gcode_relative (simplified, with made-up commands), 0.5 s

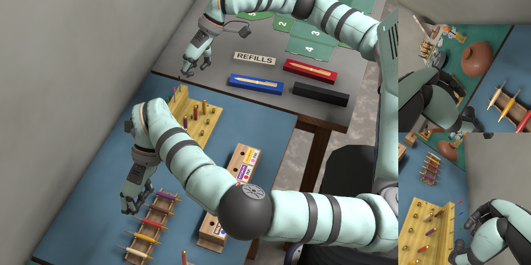R 557 -140 1044, -1 0 -100, 62 79 0, 11, tips 14 23 90, 14 57 92, 5 37 63. L 583 243 1017, -17 1 -99, -30 -95 4, 10, tips 14 -23 91, 14 -56 92, 5 -36 63. Base. Camera 319 777 1999, 15 -60 -78, -97 -24 0

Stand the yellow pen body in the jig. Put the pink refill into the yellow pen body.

T1 G91 G1 X58.6 Y-0.8 Z-54.0 A0.1 B0.4 C0.1 S7.9
T1 M100 (thumb) 0.3 -0.5 0.8
T1 M100 (index) 0.2 -1.6 0.0
T1 M100 (middle) 0.0 -1.1 0.0
T2 G91 G1 X-0.7 Y5.3 Z-84.5 A0.0 B2.7 C8.1 S8.1
T2 M100 (thumb) 0.5 1.0 -0.2
T2 M100 (index) 0.7 1.2 0.1
